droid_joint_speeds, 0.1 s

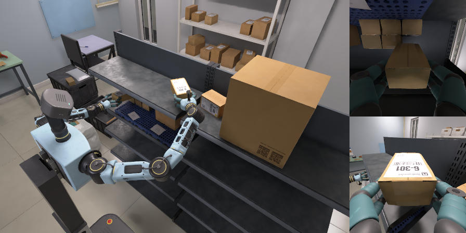R joints 97 58 -73 69 141 -54 36, 649 -261 437, 59 79 -19, 81 -59 6, 83, tips 19 -49 131, 19 50 131, -19 50 131, -19 -49 131. L joints 2 60 -18 113 -30 -30 -2, 606 351 165, 100 2 -3, -2 100 1, 72, tips 19 44 131, 19 -44 131, -19 -44 131, -19 44 131. Torso joints 924. Base. Camera -166 -858 1161, 59 48 -65, 64 -77 1

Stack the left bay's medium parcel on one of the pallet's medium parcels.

[0.00, 0.01, 0.00, 0.00, 0.00, 0.00, 0.00, 0.39, 0.000, 0.000, 0.000, 0.000, 0.000, 0.000, 0.000, 0.000, 0.000, 0.000, 0.000, 0.000, -0.24, 0.06, 0.33, -0.29, -0.16, 0.51, 0.33, 0.49, 0.000, 0.000, 0.000, 0.000, 0.000, 0.000, 0.000, 0.000, 0.000, 0.000, 0.000, 0.000, 0.000, 0.000, 0.000, 0.00]
